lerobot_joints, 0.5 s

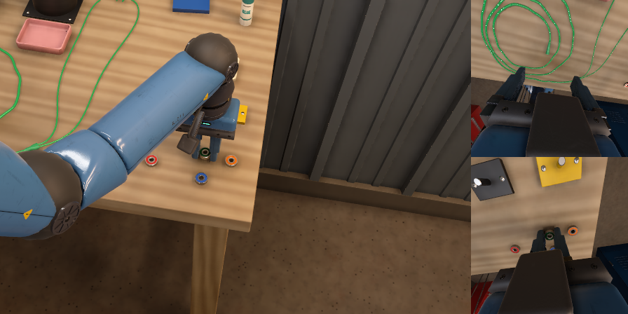R joints 28 22 66 0 -89 -28, 508 -448 21, 0 0 -100, 0 -100 0, 21. L joints -29 27 79 0 -106 29, 531 -32 135, 0 0 -100, 0 -100 0, 94. Torso joints 787. Camera -72 -514 866, 56 1 -83, 14 -99 8
{"right_j1.pos": 28.5, "right_j2.pos": 22.2, "right_j3.pos": 66.4, "right_j4.pos": -0.1, "right_j5.pos": -88.7, "right_j6.pos": -28.4, "right_grip.pos": 22, "left_j1.pos": -28.8, "left_j2.pos": 27.3, "left_j3.pos": 79.0, "left_j4.pos": 0.0, "left_j5.pos": -106.3, "left_j6.pos": 28.8, "left_grip.pos": 100, "t1.pos": 786.9}

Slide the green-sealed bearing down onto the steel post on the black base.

{"right_j1.pos": 21.9, "right_j2.pos": 28.2, "right_j3.pos": 64.3, "right_j4.pos": -0.1, "right_j5.pos": -92.7, "right_j6.pos": -21.9, "right_grip.pos": 0, "left_j1.pos": -28.8, "left_j2.pos": 27.3, "left_j3.pos": 78.9, "left_j4.pos": 0.0, "left_j5.pos": -106.2, "left_j6.pos": 28.8, "left_grip.pos": 100, "t1.pos": 786.9}
